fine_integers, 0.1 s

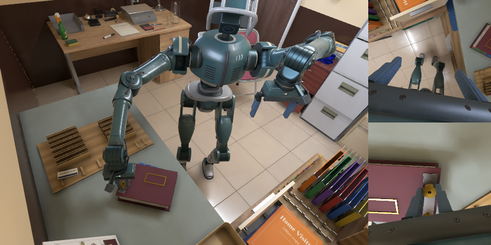R 584 -438 85, 0 0 -100, 7 -100 0, 24. L 491 86 420, 0 0 -100, 0 -100 0, 110. Base. Camera 986 -265 889, -68 8 -73, 4 100 8
58421,-43810,8543,-31393,-1103,8,2441,49134,8627,42003,31414,16,3,11000,0,0,0

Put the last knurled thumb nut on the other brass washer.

58427,-43811,8447,-30809,6122,7,1879,49158,8622,42011,31414,12,0,11000,2,1,0
